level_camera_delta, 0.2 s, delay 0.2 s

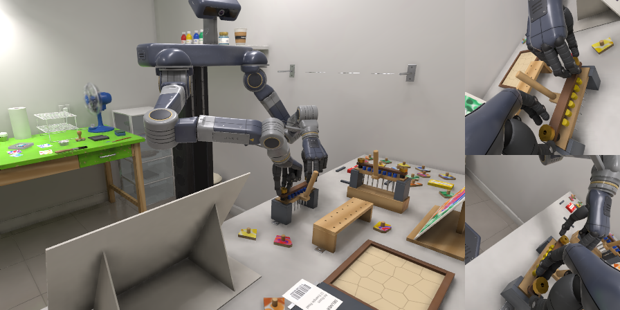R 160 397 908, -1 100 0, 58 1 81, 31, tips 15 24 124, 23 70 125, 6 70 125, -10 40 66, -22 39 59. L 269 395 1008, 0 100 0, -7 0 100, 31, tips 15 -24 124, 24 -70 126, 7 -70 125, -10 -41 65, -22 -40 58. Base. Camera 509, 0 29 96, 100 1 0

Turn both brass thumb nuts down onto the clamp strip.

R500499501501395500499t500500500i500500500m500501500r500500500l500500500 L501500501500395500499t500500500i500500500m500500500r500501501l501501502 B500500500
